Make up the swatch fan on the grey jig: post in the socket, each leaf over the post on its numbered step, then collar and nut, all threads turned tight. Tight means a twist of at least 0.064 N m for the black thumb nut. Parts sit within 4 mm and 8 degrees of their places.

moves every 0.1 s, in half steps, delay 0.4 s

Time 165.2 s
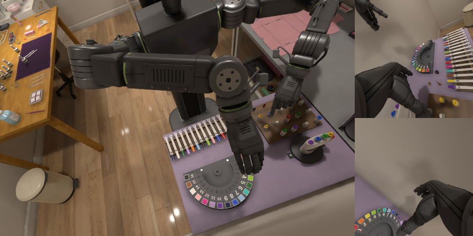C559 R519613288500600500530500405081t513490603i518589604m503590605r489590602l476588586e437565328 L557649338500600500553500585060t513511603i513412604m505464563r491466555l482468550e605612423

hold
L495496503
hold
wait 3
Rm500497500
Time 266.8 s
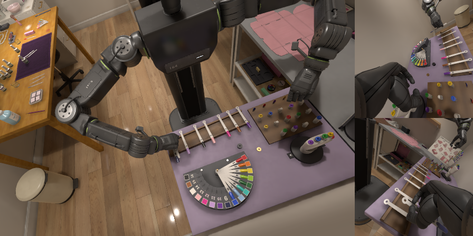C559 R457684322493599516595501532000t515529591i515547592m506537559r492534552l482534547e374627338 L572650344500600500559500581006t514475591i515447592m506464563r492466555l482467550e604608434

R611498415494510500500e622504451
R606500418494510500500e622502461
R593502429496510499500e611500471
R575506443496508499500
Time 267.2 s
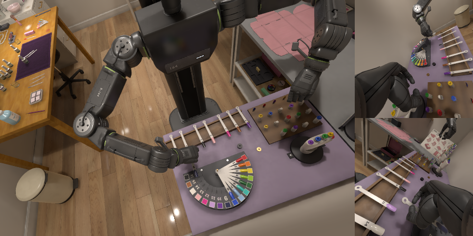C559 R477683307493599515596503527000t515529591i515547592m506537559r492534552l482534547e393633325 L572650344500600500559500581006t514475591i515447592m506464563r492466555l482467550e604608434

R546514464
R523518481
R506516493
hold
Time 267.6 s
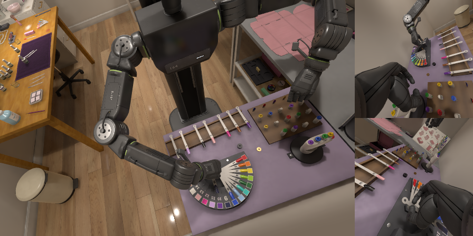C559 R496683293493599514598504521000t515529591i515547592m506537559r492534552l482534547e414633318 L572650344500600500559500581006t514475591i515447592m506464563r492466555l482467550e604608434

hold
hold
hold
hold
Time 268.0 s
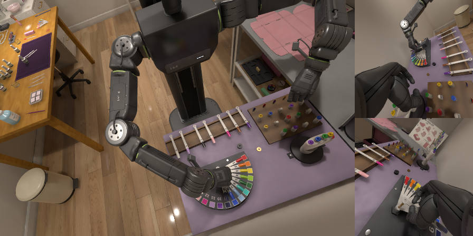C559 R503686288494599513598504519000t515529591i515547592m506537559r492534552l482534547e423634317 L572650344500600500559500581006t514475591i515447592m506464563r492466555l482467550e604608434

hold
R496500501
hold
hold
R498498501
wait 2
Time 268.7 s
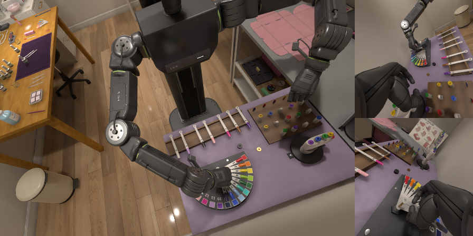C559 R503686288494599512598504519000t515529591i515547592m506537559r492534552l482534547e422634317 L572650344500600500559500581006t514475591i515447592m506464563r492466555l482467550e604608434

hold
R496500501500498500500
hold
R496502501500498500500
R496504501500498500500
R496504501
R498506501
R498506501
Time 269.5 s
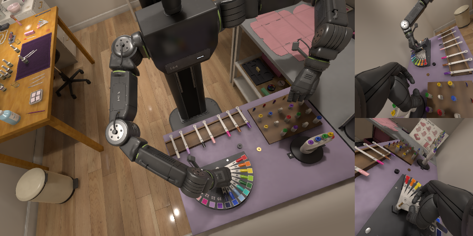C559 R503686288494599512598504520000t515529591i515547592m506537559r492534552l482534547e422634317 L572650344500600500559500581006t514475591i515447592m506464563r492466555l482467550e604608434

hold
hold
hold
R500508502
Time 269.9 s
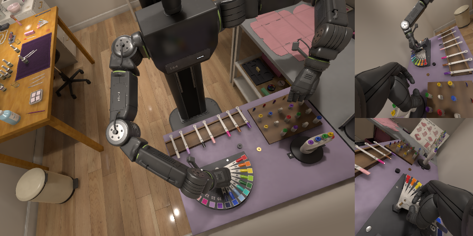C559 R502687287494599513598504521000t515529591i515547592m506537559r492534552l482534547e423635317 L572650344500600500559500581006t514475591i515447592m506464563r492466555l482467550e604608434

R500516502
R500524502
R498522501
R498518501502500500500
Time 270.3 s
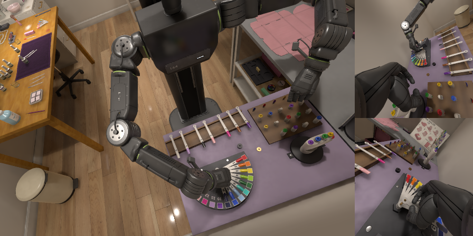C559 R502688287494599512598504521000t515529591i515547592m506537559r492534552l482534547e423635317 L572650344500600500559500581006t514475591i515447592m506464563r492466555l482467550e604608434

R498512501
R498508501
R498506501502502500500
hold
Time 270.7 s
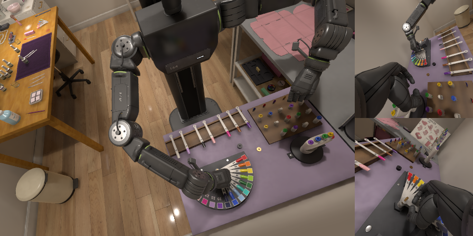C559 R502692287494599513598504521000t515529591i515547592m506537559r492534552l482534547e424637318 L572650344500600500559500581006t514475591i515447592m506464563r492466555l482467550e604608434

hold
hold
Ri500498500
Rt500501500i500499500
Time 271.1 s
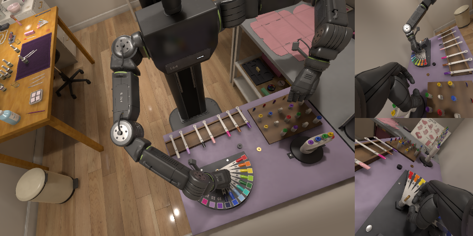C559 R502694288493599514598504520000t515529591i515547592m506537559r492534552l482534547e425638318 L572650344500600500559500581006t514475591i515447592m506464563r492466555l482467550e604608434

Rt500499500i500501500
Rt500498500
Rt500497500i500503500
Rt500496500i499506500m500500501r500500501l500500501
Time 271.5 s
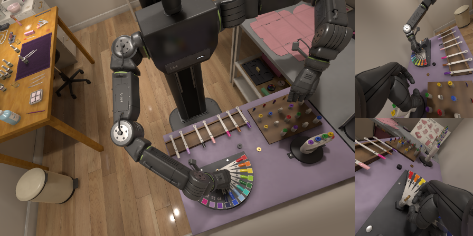C559 R502694288493599514598504520000t515529591i515547593m506537559r492534552l482534547e425638318 L572650344500600500559500581006t514475591i515447592m506464563r492466555l482467550e604608434

Rt500498499i499505499m500500502r500500502
Rm500500503l500499502
R498496501t500501500r500500502l500500501
R498488501l500500501
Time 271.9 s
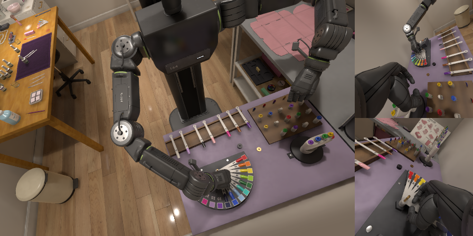C559 R502694288493599514598504520004t515526591i515550592m506537559r492534553l482534548e425638318 L572650344500600500559500581006t514475591i515447592m506464563r492466555l482467550e604608434

R497476503l500500501
R499454506
R504438516500498500500
R521448553500496498500
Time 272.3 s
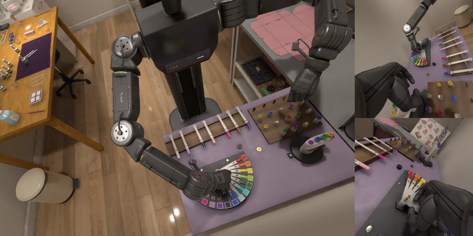C559 R502694288493599514598504520006t514526590i515553592m506536562r492534555l482533549e425638318 L572650344500600500559500581006t514475591i515447592m506464563r492466555l482467550e604608434

R539472591500494498500e490492499
R550494620502494499500e498502501
R555502632502494499500
R557506639502492499500
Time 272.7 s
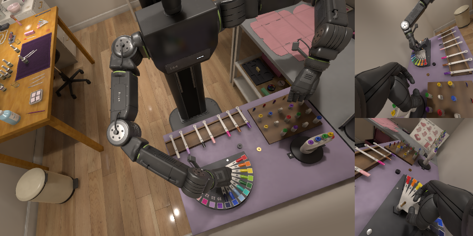C559 R503686289493599514598504521006t514526591i515553592m506537562r492534555l482533550e423635317 L572650344500600500559500581006t514475591i515447592m506464563r492466555l482467550e604608434

R557506639503492497500
R557506639503492497500
R557506639503492497500
R558506637502492499500e558514507
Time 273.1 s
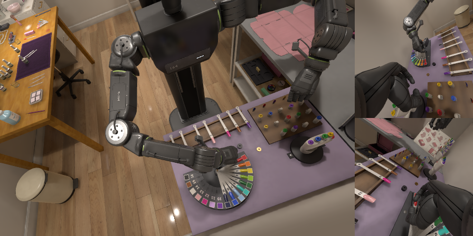C559 R513684312493599514597503525006t514526591i515553592m506537562r492534555l482533550e423635317 L572650344500600500559500581006t514475591i515447592m506464563r492466555l482467550e604608434

R556508636502494499500e566514509
R554508634502494499500
R552512627503494497500
R541528599503494497500
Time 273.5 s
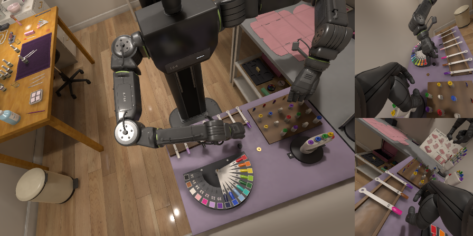C559 R522686333493599515596502529006t514526591i515553592m506537562r492534555l482533550e428638318 L572650344500600500559500581006t514475591i515447592m506464563r492466555l482467550e604608434

R526544567
R511548536
R502538515
R499522504
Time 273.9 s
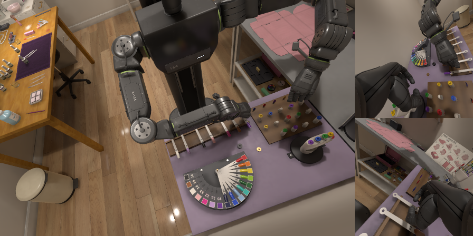C559 R532688356493599516595501533006t514526591i515553592m506537562r492534555l482533550e440641320 L572650344500600500559500581006t514475591i515447592m506464563r492466555l482467550e604608434

hold
hold
hold
R498506500
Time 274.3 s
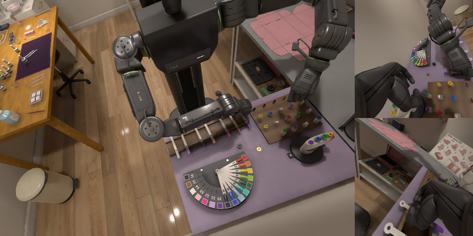C559 R535696363494598516594500534006t514526591i515553592m506537562r492534555l482533550e445647324 L572650344500600500559500581006t514475591i515447592m506464563r492466555l482467550e604608434

R498512500500498500500
R498516500
R498514501
hold
hold
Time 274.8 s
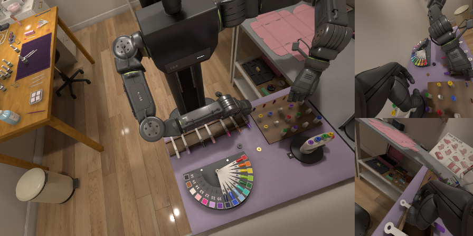C559 R535696363494598516594500534006t514526591i515553592m506537562r492534555l482533550e445647325 L572650344500600500559500581006t514475591i515447592m506464563r492466555l482467550e604608434

hold
Rt500504500i501495500
hold
Ri501495500
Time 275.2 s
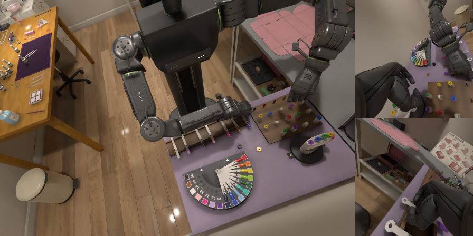C559 R535699362494598516594500535006t514526591i515553592m506537562r492534555l482533550e445648325 L572650344500600500559500581006t514475591i515447592m506464563r492466555l482467550e604608434

Rt500503500i500495500
Ri500495500
Rt500500499i500498499
R498498501m500500498r500500499l500500499
R498492501r500500498l500500498
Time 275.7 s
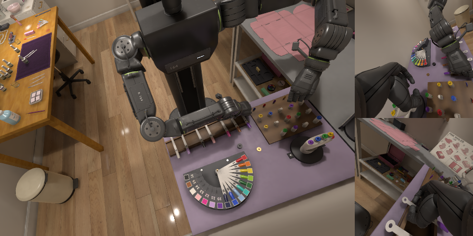C559 R535699362494598516594500535000t515530591i516548592m506537562r492534555l482533550e445648325 L572650344500600500559500581006t514475591i515447592m506464563r492466555l482467550e604608434

R498486501t501503499i501497499m500500498
R498482501m500500498r500500498l501500498
R498484501
hold
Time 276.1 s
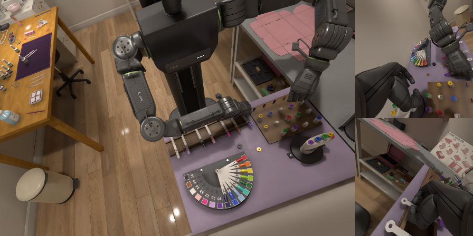C559 R535699362494598516594500535000t514529591i515547592m506537562r492534555l482533550e445648325 L572650344500600500559500581006t514475591i515447592m506464563r492466555l482467550e604608434

hold
hold
R498490500
R498478500
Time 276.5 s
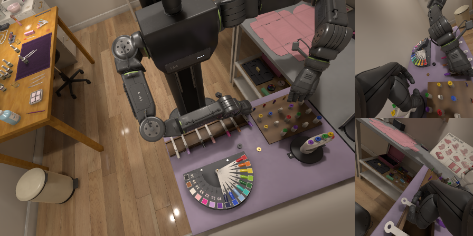C559 R535696362494598516594500535000t515529591i516547592m506537559r492534553l482533547e445647325 L572650344500600500559500581006t514475591i515447592m506464563r492466555l482467550e604608434

R497454497
R491438485500502500500
R477438455498510500500
R460452422498516500500e445460471
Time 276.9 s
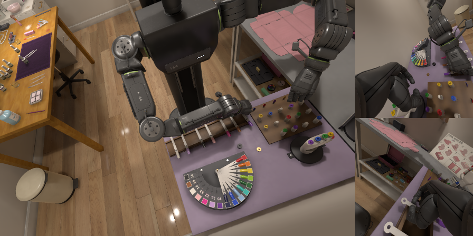C559 R535695362494598516594500535000t515529591i516547592m506537559r492534552l482533547e445646324 L572650344500600500559500581006t514475591i515447592m506464563r492466555l482467550e604608434

R447472391498520500500e428466475
R441486377498522501500
R438496372496524501500
R438498372496524501500
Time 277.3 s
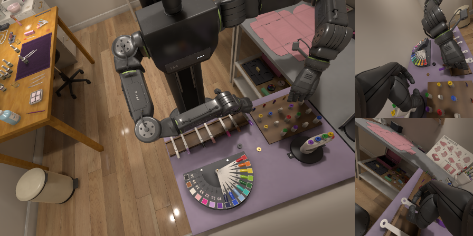C559 R533686358494599516595500531000t515529591i516547592m506537559r492534552l482533547e443642322 L572650344500600500559500581006t514475591i515447592m506464563r492466555l482467550e604608434

R438498371496524501500
R438500371496524501500
R438500371496526501500
R438500371496526501500
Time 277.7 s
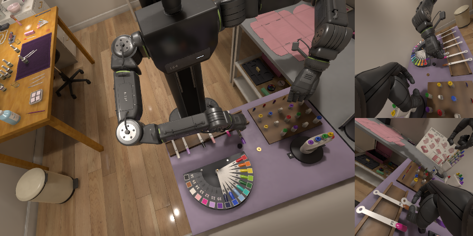C559 R523683336496599515598501518000t515529591i516547592m506537559r492534552l482533547e430637318 L572650344500600500559500581006t514475591i515447592m506464563r492466555l482467550e604608434

R439498375496524501500
R442498380496522501500
R450500396496520501500e486488498
R459504417496516501500e492490498
